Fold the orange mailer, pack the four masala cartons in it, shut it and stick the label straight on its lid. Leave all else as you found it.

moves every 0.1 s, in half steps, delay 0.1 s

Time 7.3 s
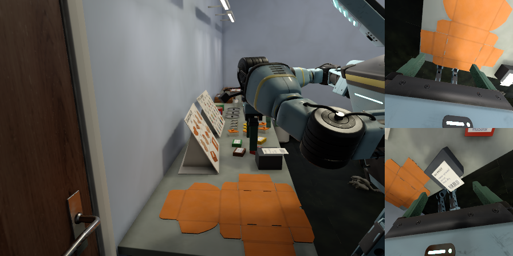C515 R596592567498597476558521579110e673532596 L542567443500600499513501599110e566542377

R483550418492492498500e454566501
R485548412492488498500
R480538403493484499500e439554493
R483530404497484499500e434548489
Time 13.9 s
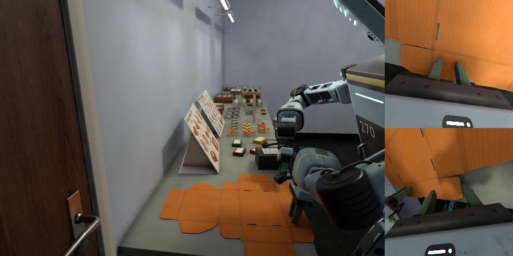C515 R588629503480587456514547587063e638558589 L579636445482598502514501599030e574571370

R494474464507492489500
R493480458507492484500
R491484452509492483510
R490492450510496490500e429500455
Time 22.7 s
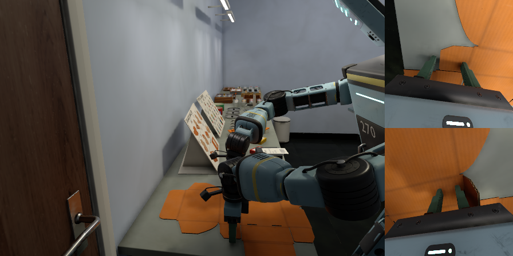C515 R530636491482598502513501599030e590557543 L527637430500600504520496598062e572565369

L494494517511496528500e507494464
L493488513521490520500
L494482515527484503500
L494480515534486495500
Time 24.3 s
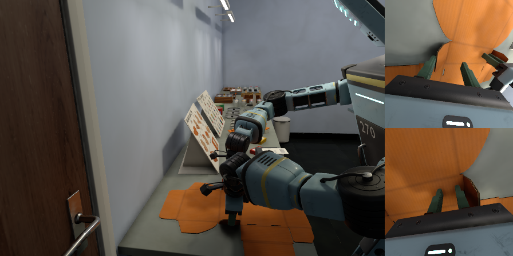C515 R530636491482598502513501599030e590557543 L527624439501591541513459590060e575565358

L505498554490502499500
L504504553496500500500
L504512553
L504522548
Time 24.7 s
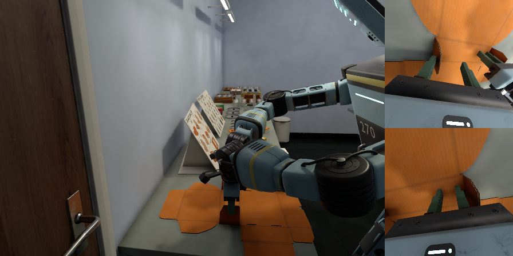C515 R530636491482598502513501599030e590557543 L528623450504594534513466593060e571564370

L504530544
L502534531
L500534521
L500532512e502508515
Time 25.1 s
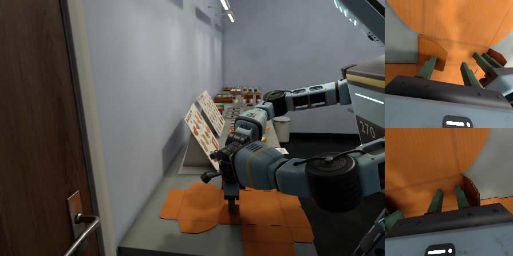C515 R530636491482598502513501599030e590557543 L530628459505594534513466593060e571567378

L498522504
L496488493
R501520502 L495460482497500499500
R501502502 L490448466489500501500
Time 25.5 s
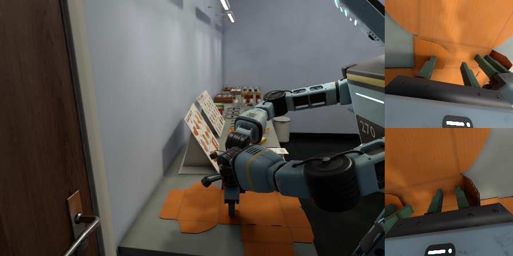C515 R530636491482598502513501599030e590557543 L530631460505594534513466593059e571567379

R501482502 L491454452483500503500
R501480502500500500500 L491454439479500503500
R507486501 L499456429478500501500
R543500494 L536474434484502500500e506470446
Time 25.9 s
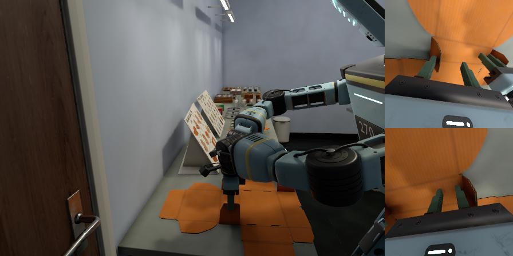C515 R530633492483598502513501599030e590555544 L528620450503597523513476596060e569560374

R577502491 L574494440491502500500e517484424
R594502488 L593506445494504501500
R594500488e515494531 L596510450494504501500
R590502488e512496525 L592516455495504498500
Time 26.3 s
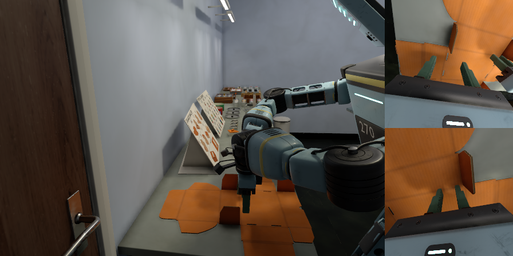C515 R544633490482598502513500599030e593555550 L540616437501599515515485598060e572556360

R584504489e512500521 L587522458495502498500
R582506490 L584528462495502498500
R576500489 L578528467496504500500
R576504492 L576540471495504498500
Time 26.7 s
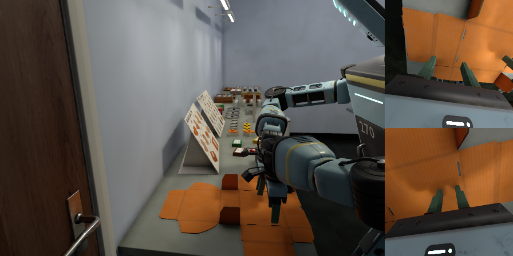C515 R562633487482598502513501599030e596554555 L559620428501599511517489598060e578557348

R571502492 L567542476494504501500
R569502491e502506503 L560550484494504501500
R562506492 L551552489496502500500e507522501
R536522495 L530548497
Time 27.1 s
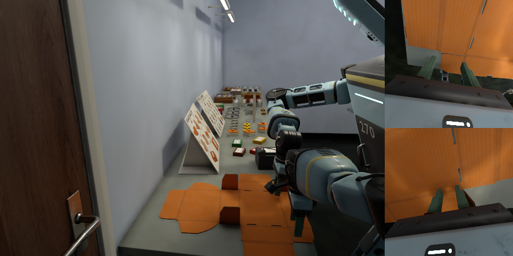C515 R578633485482598502513501599030e597556557 L574629423500600507520493598060e582562343

R512534498 L510538501
R500528500 L502526503
R500520500
hold
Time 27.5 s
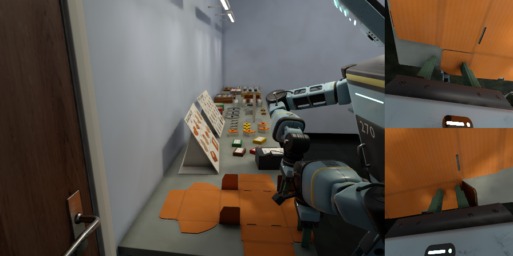C515 R583636485482598502513500599030e598558557 L578637422500600506520494598060e583565344

L498506501
L498506504
L499506519
L503504533503500501500
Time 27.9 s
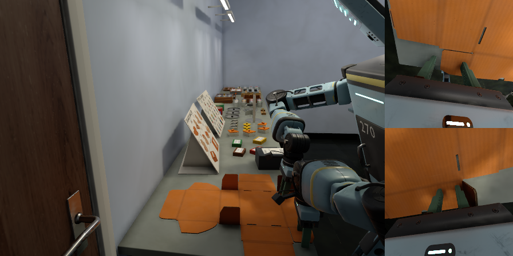C515 R583636485482598502513500599030e597559557 L578637422500600505520495598060e582565345

L502500531506500515500
L498494517511498528500
L496488514521490520500
L494484515527482503500
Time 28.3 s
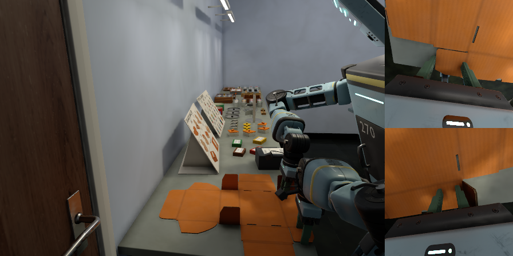C515 R583636485482598502513500599030e597559557 L578636425490599506519496598062e582567347

L493480513536486494500
L495480512540494494507
L498482513543498494500e544486440
L498482513543500494500
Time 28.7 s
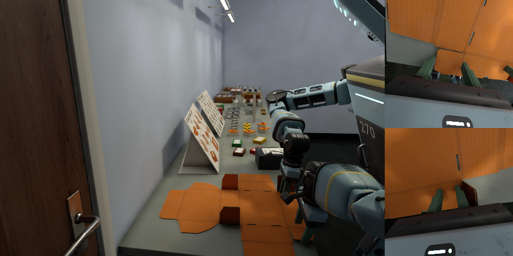C515 R583636485482598502513500599030e597559557 L578633426489596525510476597063e589567337

L499482514541500495500
L498482517536500498500
L499478519516504500500
L502472524497510499500
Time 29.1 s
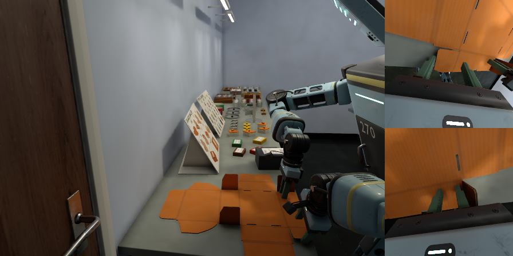C515 R583636485482598502513500599030e597559557 L578631425492588547508453588064e597564327

L504472532490510494500
L504474535490508490500
L502478540489506488510
L503484549486506487500
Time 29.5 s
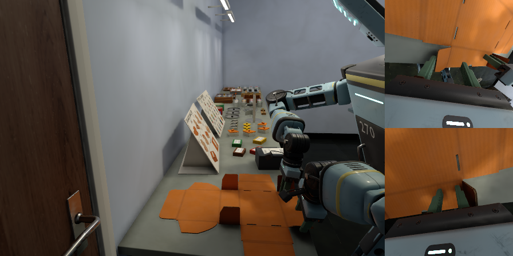C515 R583636485482598502513500599030e597559557 L579625430498590543512458590060e591563332

L504492553488504491493e447500569
L505498554491502496500e457502566
L505504550
L505508550498500501500
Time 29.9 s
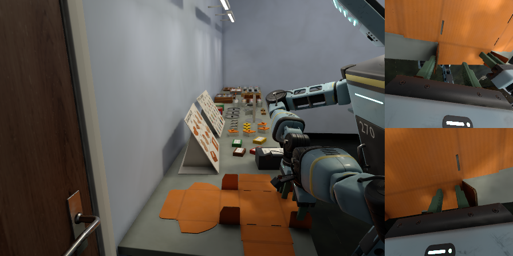C515 R583636485482598502513500599030e597559557 L580623441505594534512465593060e581563346

L506520547
L504528544
L502532531
L502532520
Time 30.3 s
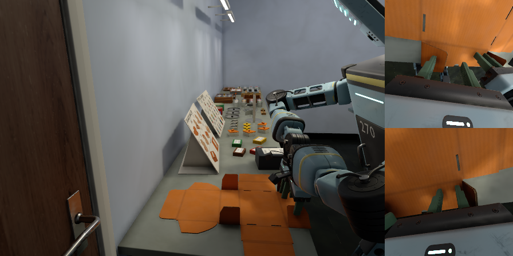C515 R583636485482598502513500599030e597559557 L581627451505594533512466593060e577567356

L500530509
L499522503501500502500
L501492493502500515500
R500516500 L501466481501500530489e498480485
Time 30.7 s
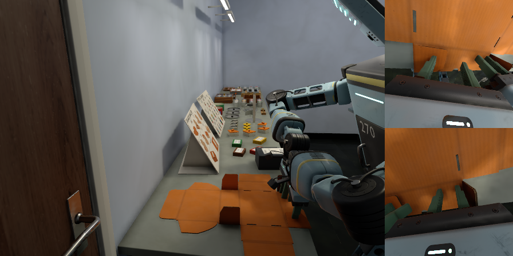C515 R583636485482598502513500599030e597559557 L582632454504594534513466593059e577571359

R500498500 L497460463495498535500
R495476498 L494472448488496536487
R467456498501500502500 L494490453486494536500
R442454498500500504503 L497504467487492535493
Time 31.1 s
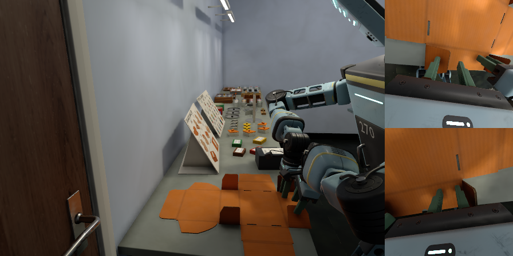C515 R582634484483599502513500599030e597558557 L581625446481593530519473595042e577567355

R426462498500500504500e489466493 L498510476490492535500
R422472500500500504500e487470489 L497508479490492535494
R419476500500500504500e488478486 L497508479488492536500
R419482500500500504503e488486484 L499508478488490536493
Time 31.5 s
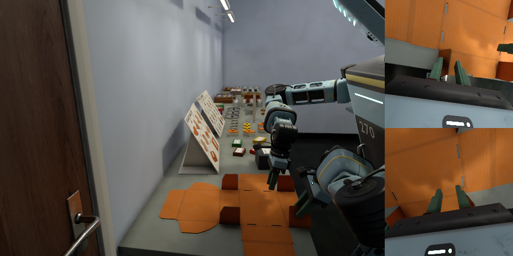C515 R568625484480598502513500599033e595551556 L580626440455587521519486597029e578571357

R418484501500500504500 L499506478490490535500
R422490500500500504500 L499506478489492534500
R452496500 L498504485494494522500
L500502496498498508500
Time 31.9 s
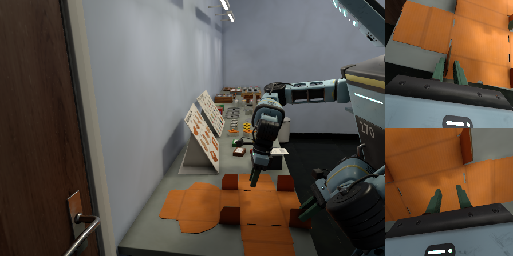C515 R551622485477597503513500599036e592549552 L580627435433573511514499599022e578577364

R500500500
hold
hold
hold
R502504499 L500502500
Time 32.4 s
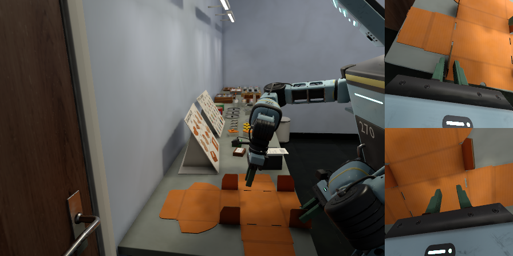C515 R548621485476597503513501599036e592549551 L580627435430571509513500599022e579578365

L500504500
Le498496504
hold
hold
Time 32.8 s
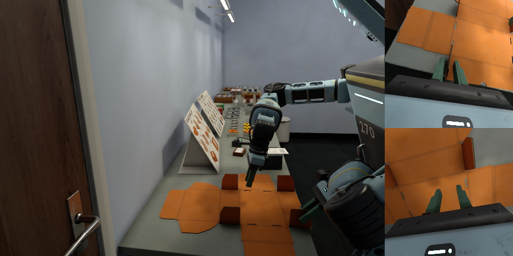C515 R549621484476597503513501599036e592549551 L580628435430571509513500599022e578578365

hold
L500500500500500500478
hold
hold
hold
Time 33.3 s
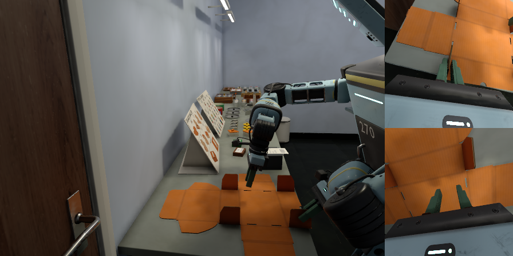C515 R549622484476597503513501599036e592549551 L580628435430571509513500599003e578578365

L497500499498500492500
L491496500496500477500
L487492501495500466500
L487492501495500464500e492464477
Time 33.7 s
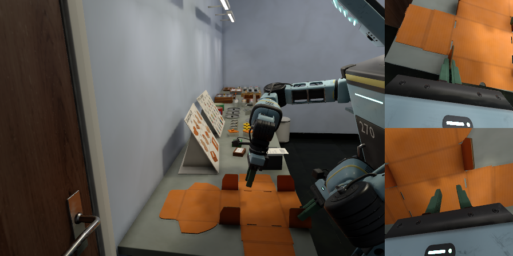C515 R549621484476597503513501599036e592549551 L579627435436576508513500599002e578576363

R499492507502500503500 L485492502495500464500e492464482
R503478517500500509500 L486494503494500462500e493466483
R503468526501500513500 L486494503495498459500e493472488
R503466530503500517500 L485496502496498461500e493476492
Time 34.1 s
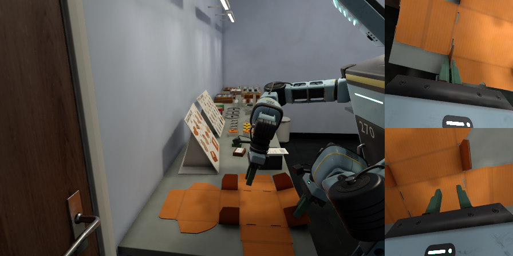C515 R549619486473596503513500599036e593547553 L576625435458590506514500599002e576568359

R504474532504500519500 L485498502494500462500
R504480532502500520500 L485498502494500462500
R506488531503500517500 L485500502494500462500
R506496531503500514500e519494526 L485502502494500462500
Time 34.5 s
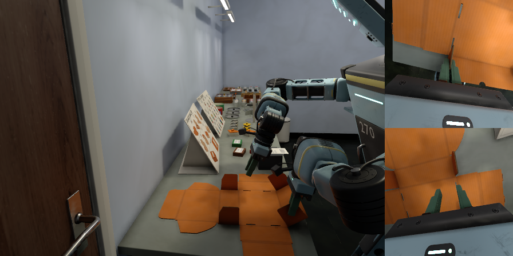C515 R550613493461592505513501599036e597544560 L572624436485599502513500599002e575564358

R504498523501500511500 L483502503494500462500
L483502503494500462500
R498504505500500509500 L485504502494500462500
R493504508504500523500 L485506502495500464500
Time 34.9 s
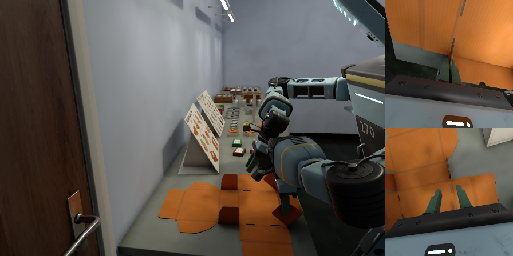C515 R551612497453588506513501599036e601544565 L569624436513599498514500599002e573563362

R494504510505500525500 L486508503495500464500
R497500506501500513500 L486508503495500464500
R499506503 L486508503495500464500
R502518499500500500500 L485510502495500464500
